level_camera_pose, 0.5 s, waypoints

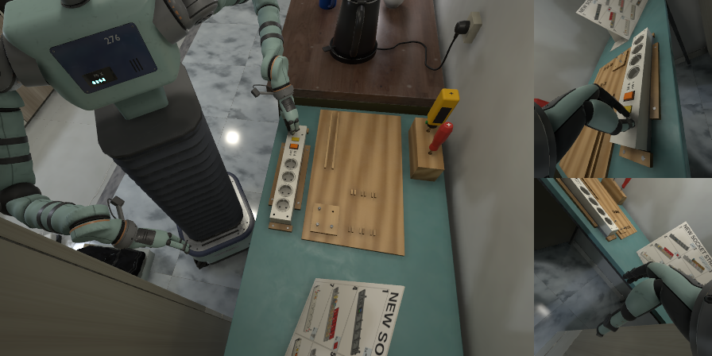R -322 710 226, 0 100 0, 99 0 -10, 81, tips 13 -10 103, 18 89 104, 3 90 105. L 8 756 622, 3 100 -5, -47 5 88, 0, tips 13 -31 104, 13 -50 106, 5 -37 61. Base. Camera 819, -8 86 50, 100 9 0
R419677306500600500599500490081t500500500i500500500m500500500 L502689406503600495453505588000t500500500i500500500m500500500 B500500500

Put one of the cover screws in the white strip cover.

L502690406503600495453505588003t500502500i500498500
